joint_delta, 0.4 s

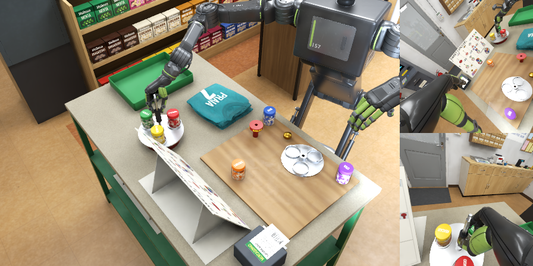R joints 74 64 -77 84 -130 57 -90, 616 -442 980, 34 25 -91, 62 -79 1, 8, tips 16 30 124, 15 62 125, 7 45 63, -10 43 56, -22 41 51. L joints 94 61 -56 99 98 -90 1, 466 272 1202, -1 0 -100, -77 64 1, 96, tips 15 12 123, 21 -106 124, 4 -106 125, -13 -107 122, -28 -104 102. Torso joints 442. Base. Camera 1328 367 1955, -53 -44 -73, -60 80 -6

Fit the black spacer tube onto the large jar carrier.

R464492491484472461526492t500511497i501492497m500500500r500500500l500500500 L500500500501500500501500 B500500500
